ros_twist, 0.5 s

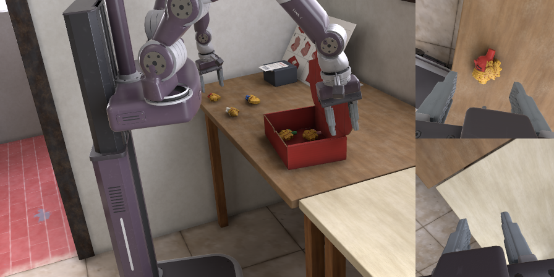R 486 -340 221, 13 -1 -99, 99 -7 13, 45. L 211 516 71, 4 9 -99, 95 31 7, 76. Base. Camera 122 -1425 754, 2 90 -43, 99 -8 -11

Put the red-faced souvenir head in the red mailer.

right_twist: {linear: {x: 0.000, y: -0.001, z: 0.000}, angular: {x: 0.00, y: 0.00, z: 0.00}}
right_gripper: {position: 0.045}
left_twist: {linear: {x: -0.003, y: 0.011, z: -0.002}, angular: {x: 0.00, y: -0.02, z: 0.04}}
left_gripper: {position: 0.076}
cmd_vel: {linear: {x: 0.000, y: 0.000}, angular: {z: 0.000}}
